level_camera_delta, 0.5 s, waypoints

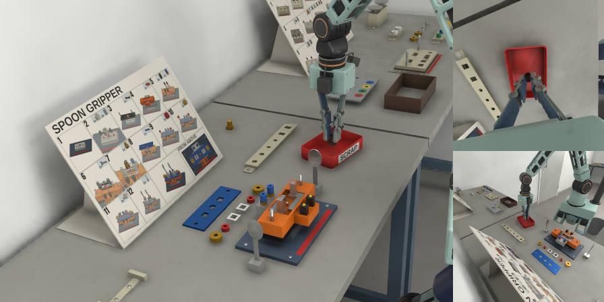R 207 753 1422, 0 100 -1, 84 -1 -54, 12. Base. Camera 814, -4 48 87, 100 8 0

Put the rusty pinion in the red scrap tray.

R501525500500500500494 B500500500
